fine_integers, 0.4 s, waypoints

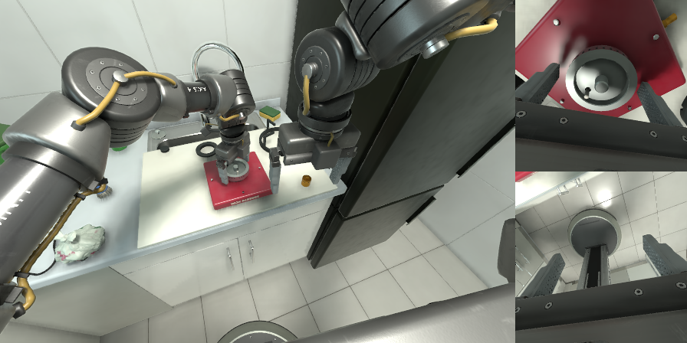R 356 -153 272, 0 0 -100, 0 -100 0, 110. L 600 -37 84, 0 0 -100, 74 -68 0, 110. Base. Head -11 47. Camera 129 -16 562, 67 -13 -73, -20 -98 0
35591,-15349,27177,-31402,20,-8,11000,59950,-3661,8424,-28739,-12621,-66,10972,0,0,0,-1967,8130

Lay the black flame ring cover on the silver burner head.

35562,-15337,27201,-31403,22,-14,11000,59654,-1667,13075,-28638,-12874,-71,11000,-1,0,0,-1967,8130
